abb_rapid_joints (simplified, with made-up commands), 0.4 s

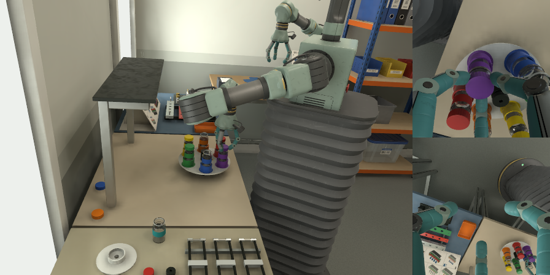R joints 103 86 -73 126 -132 150 49, 294 -429 1222, 0 0 -100, -40 92 0, 73, tips 0 -44 146, 39 22 146, -38 22 146. L joints 69 38 -95 134 -150 110 150, 323 145 950, 0 2 -100, 2 100 2, 32, tips 0 22 146, 21 -13 145, -22 -12 146. Torso joints 494. Base. Camera -57 1203 1539, 36 -82 -44, -90 -43 7
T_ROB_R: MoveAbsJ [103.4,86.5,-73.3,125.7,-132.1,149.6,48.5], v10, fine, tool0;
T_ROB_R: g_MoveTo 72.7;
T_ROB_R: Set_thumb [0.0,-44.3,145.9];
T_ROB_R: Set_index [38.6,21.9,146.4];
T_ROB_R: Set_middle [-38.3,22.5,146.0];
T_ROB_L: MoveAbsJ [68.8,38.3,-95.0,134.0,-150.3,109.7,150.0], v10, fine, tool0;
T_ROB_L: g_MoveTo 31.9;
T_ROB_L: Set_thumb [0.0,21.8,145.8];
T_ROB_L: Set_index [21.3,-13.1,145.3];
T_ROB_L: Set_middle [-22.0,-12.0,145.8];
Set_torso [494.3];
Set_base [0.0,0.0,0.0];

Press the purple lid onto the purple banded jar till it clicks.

T_ROB_R: MoveAbsJ [103.4,86.3,-73.4,125.4,-132.3,149.7,48.4], v10, fine, tool0;
T_ROB_R: g_MoveTo 73.1;
T_ROB_R: Set_thumb [0.0,-45.0,146.0];
T_ROB_R: Set_index [39.7,22.6,146.4];
T_ROB_R: Set_middle [-38.2,22.1,146.0];
T_ROB_L: MoveAbsJ [68.5,38.3,-95.5,133.4,-150.5,108.9,149.9], v10, fine, tool0;
T_ROB_L: g_MoveTo 17.1;
T_ROB_L: Set_thumb [0.0,1.6,135.9];
T_ROB_L: Set_index [-3.2,-0.5,131.5];
T_ROB_L: Set_middle [4.2,2.0,130.9];
